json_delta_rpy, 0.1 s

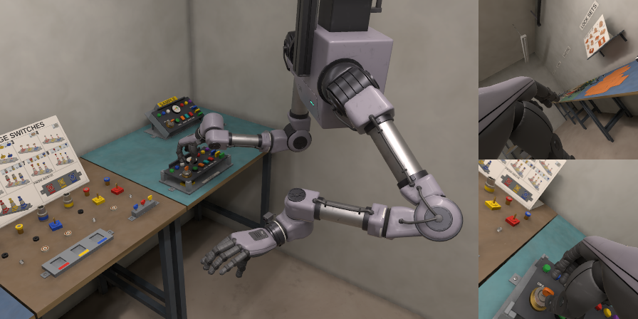R 437 -357 121, 8 -4 -100, 74 -67 9, 26, tips 15 26 124, 22 68 126, 5 68 125, -11 40 66, -27 38 59. L 379 373 228, 61 22 -77, -72 -26 -64, 96, tips 15 12 123, 26 -105 124, 5 -106 125, -16 -106 122, -40 -102 103. Base. Camera 471 1160 981, -14 -86 -49, -99 15 1

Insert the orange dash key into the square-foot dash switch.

{"right": {"position": {"x": -10.9, "y": 8.5, "z": 15.6}, "grip": 0.46, "thumb": {"thumb_x": 0.0, "thumb_y": -3.7, "thumb_z": 0.0}, "index": {"index_x": 0.2, "index_y": 2.7, "index_z": 0.0}, "middle": {"middle_x": 0.0, "middle_y": 2.9, "middle_z": 0.0}}}
